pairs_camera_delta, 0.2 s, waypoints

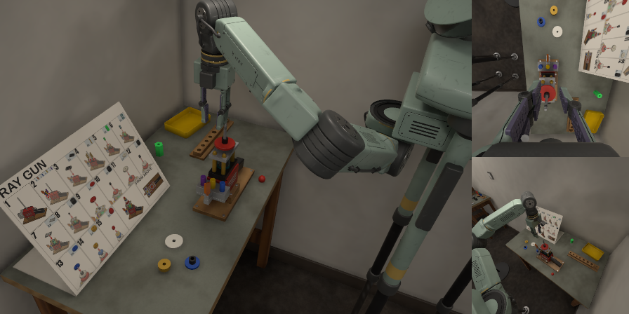R -56 -99 931, -6 80 60, -92 -27 27, 33. Base. Camera 1571, 6 -79 -61

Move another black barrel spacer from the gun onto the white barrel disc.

position x=+23 y=-16 z=+33 rotation rx=+0.0 ry=+0.2 rz=+0.0 | base forward=+0 left=+0 turn_left=+0.0
